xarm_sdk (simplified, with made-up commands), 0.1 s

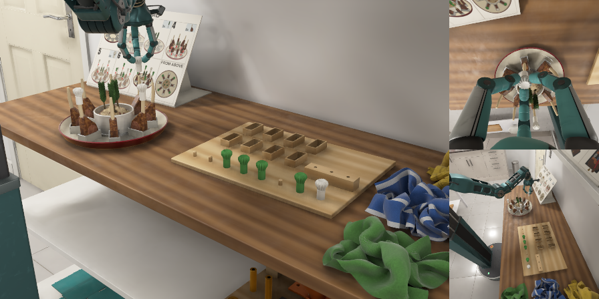R 557 351 1047, 0 0 -100, -56 -83 0, 19, tips 0 -16 152, 16 9 152, -16 9 152. Base. Camera -402 -833 1415, 68 61 -40, 66 -75 -1
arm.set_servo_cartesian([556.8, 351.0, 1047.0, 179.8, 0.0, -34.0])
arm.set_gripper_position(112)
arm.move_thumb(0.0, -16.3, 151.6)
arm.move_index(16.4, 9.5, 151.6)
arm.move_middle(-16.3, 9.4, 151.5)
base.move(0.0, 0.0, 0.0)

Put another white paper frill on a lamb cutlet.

arm.set_servo_cartesian([556.5, 351.0, 1043.9, 178.6, 0.9, -34.0])
arm.set_gripper_position(27)
arm.move_thumb(0.0, -8.5, 147.9)
arm.move_index(6.6, 4.1, 146.8)
arm.move_middle(-6.4, 4.1, 146.6)
base.move(0.1, 0.0, 0.0)
